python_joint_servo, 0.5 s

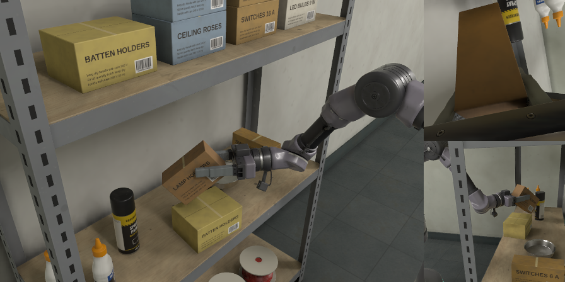R joints 68 69 80 -34 -82 52, 480 -558 217, 96 -27 -5, 27 96 4, 61. Torso joints 21. Camera 766 244 785, -32 -80 -50, -93 37 1
arm.servo_j([1.185, 1.199, 1.403, -0.600, -1.432, 0.901])
arm.gripper.move(0.061)
torso.move(0.021)

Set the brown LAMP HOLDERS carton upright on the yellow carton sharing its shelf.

arm.servo_j([1.220, 1.421, 1.098, -0.686, -1.681, 1.090])
arm.gripper.move(0.055)
